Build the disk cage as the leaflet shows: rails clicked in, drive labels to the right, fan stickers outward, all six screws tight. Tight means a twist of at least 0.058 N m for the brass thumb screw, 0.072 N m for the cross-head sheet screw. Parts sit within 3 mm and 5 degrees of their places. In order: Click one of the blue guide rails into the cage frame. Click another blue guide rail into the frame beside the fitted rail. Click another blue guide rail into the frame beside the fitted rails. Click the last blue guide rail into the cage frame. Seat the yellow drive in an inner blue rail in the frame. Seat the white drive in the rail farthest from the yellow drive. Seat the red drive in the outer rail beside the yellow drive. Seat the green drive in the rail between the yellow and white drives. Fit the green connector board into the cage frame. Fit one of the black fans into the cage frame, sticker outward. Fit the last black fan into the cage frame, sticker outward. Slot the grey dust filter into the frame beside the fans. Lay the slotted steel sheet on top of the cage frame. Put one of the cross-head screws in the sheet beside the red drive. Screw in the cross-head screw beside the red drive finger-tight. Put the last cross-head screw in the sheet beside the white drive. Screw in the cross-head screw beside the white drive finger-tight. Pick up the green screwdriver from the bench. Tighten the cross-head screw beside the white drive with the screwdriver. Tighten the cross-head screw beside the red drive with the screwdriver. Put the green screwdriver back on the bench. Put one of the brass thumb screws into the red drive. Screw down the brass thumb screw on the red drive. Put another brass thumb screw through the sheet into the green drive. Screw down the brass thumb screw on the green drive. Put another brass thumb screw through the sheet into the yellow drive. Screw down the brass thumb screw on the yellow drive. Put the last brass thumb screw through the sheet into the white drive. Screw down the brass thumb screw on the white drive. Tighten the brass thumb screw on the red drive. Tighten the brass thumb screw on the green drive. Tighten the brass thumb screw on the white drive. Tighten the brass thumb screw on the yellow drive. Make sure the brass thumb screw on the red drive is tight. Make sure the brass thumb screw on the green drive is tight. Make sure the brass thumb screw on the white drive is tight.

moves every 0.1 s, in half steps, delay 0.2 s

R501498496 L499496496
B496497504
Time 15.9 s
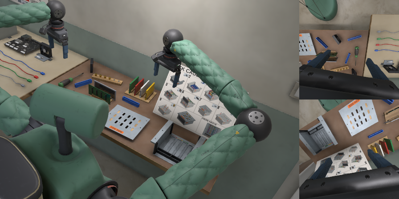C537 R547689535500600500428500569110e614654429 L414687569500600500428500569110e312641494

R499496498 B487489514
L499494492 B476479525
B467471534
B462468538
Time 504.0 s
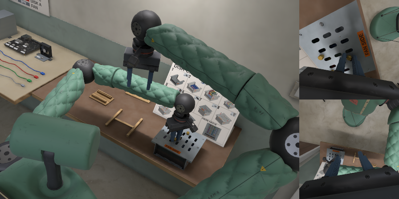C537 R513639447500600500400500510054e597601356 L564735484499600500414500448020e450688536

L498498498500500500500
hold
L498498498500500500480
hold
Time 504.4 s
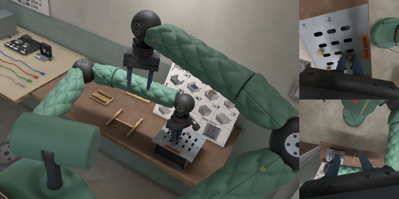C537 R513639447500600500400500510054e597601356 L564735484500600500418500443020e450688536

hold
hold
hold
hold
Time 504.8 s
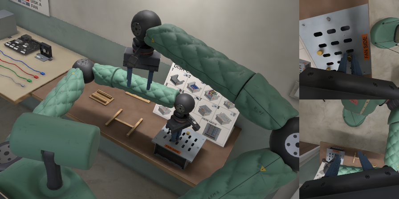C537 R513639447500600500400500510054e597601356 L564736484500600500418500443013e450688536

L498496500500522500500e504504499
L498496500500564500500
L498496500500596500500
L498496500500608500500e504520501
L498496498500608500500
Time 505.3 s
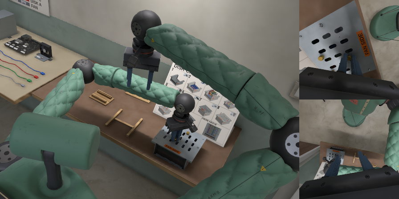C537 R513639447500600500400500510054e597601356 L564735484500600500401500483013e450689536

L500496498500610498500
L500496498500608498500e502520502
L500496498500608500500
L500496498500608500500
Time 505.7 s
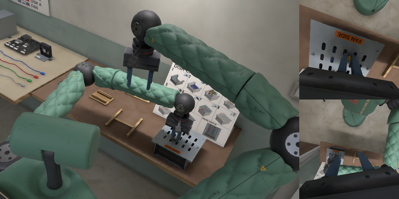C537 R513639448500600500400500510054e597601356 L564735484500600500421500561013e451692536

L500496498500606498500e506518499
L500496498500608498500
L499496496500610498500e506518499
L499496496500610498500
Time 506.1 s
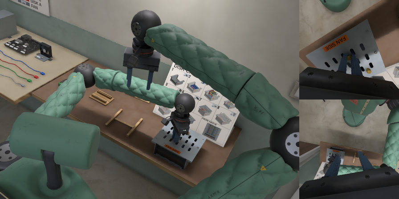C537 R513639447500600500400500510054e597601356 L565736484500600500491500600013e451695536

L497496496500608498500e504514499
L497496496500608500500
L497496496500608500500
L497496496500610500500e506518499
